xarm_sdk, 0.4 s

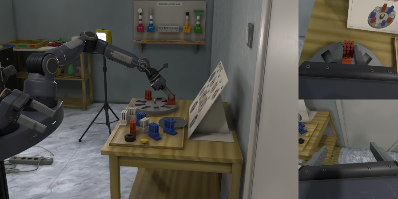R 374 -305 248, 82 27 -50, 31 -95 0, 110. L 569 599 69, 66 10 -74, 15 -99 0, 24. Base. Camera 879 -1098 591, -24 92 -30, 97 25 0
right.set_servo_cartesian([374.3, -305.2, 247.9, -179.6, -59.8, 17.8])
right.set_gripper_position(850)
left.set_servo_cartesian([569.1, 599.3, 69.4, -179.8, -42.2, 8.5])
left.set_gripper_position(189)
base.move(0.0, 0.0, 0.0)

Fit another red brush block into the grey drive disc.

right.set_servo_cartesian([374.5, -305.1, 247.8, -179.5, -59.8, 17.7])
left.set_servo_cartesian([569.4, 599.0, 63.0, -179.9, -42.2, 8.5])
left.set_gripper_position(336)
base.move(-0.1, 0.1, 0.0)
